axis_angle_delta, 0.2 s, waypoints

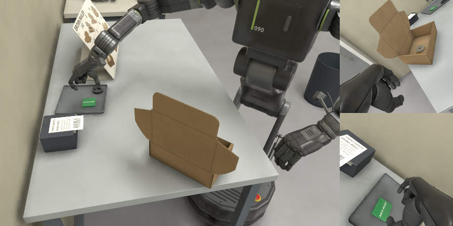R 483 -569 884, 1 0 -100, 69 -73 1, 41, tips 15 9 117, 15 85 118, 6 43 74, -10 40 66, -21 39 59. L 423 223 938, 7 -7 -99, -72 69 -11, 21, tips 15 -29 124, 21 -65 125, 4 -65 125, -12 -66 121, -27 -68 109. Base. Camera 1062 210 1551, -64 -40 -65, -56 83 4

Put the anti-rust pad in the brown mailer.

right position: -0.1 0.0 -3.6; rotation: 0.86 0.50 0.08 0.1; gripper: 4.1; thumb: 0.0 -0.1 0.1; index: 0.0 0.0 0.1; middle: 0.0 0.0 0.0; ring: 0.0 0.0 -0.1; little: 0.0 0.0 0.0
left position: 0.0 0.0 0.0; gripper: 2.2; thumb: 0.0 0.0 0.0; index: 0.0 0.0 0.0; middle: 0.0 -0.1 0.0; little: 0.0 0.1 0.0
base: 0.0 0.0 0.0
